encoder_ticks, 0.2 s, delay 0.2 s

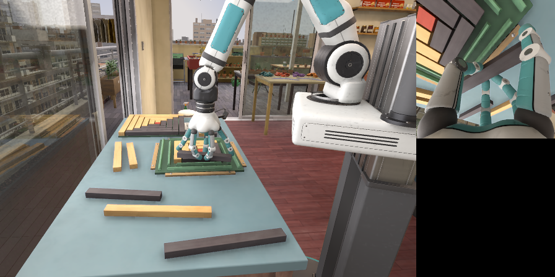R joints -13 25 132 1 23 -87, 430 87 74, 0 0 -100, -16 99 0, 25, tips 0 -21 145, 89 -29 145, 12 16 145, -11 16 145, -95 -31 143. Torso joints 733. Base. Camera 193 819 424, 27 -89 -36, -95 -30 3
1901,2335,3549,2056,2309,1061,25,0,-21,145,89,-29,145,12,16,145,-11,16,145,-95,-31,143,733,0,0,2048

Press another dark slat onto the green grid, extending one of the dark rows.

1963,2372,3511,2054,2306,843,10,0,-7,138,89,-29,145,10,5,140,-10,5,140,-99,-33,140,733,0,0,2048
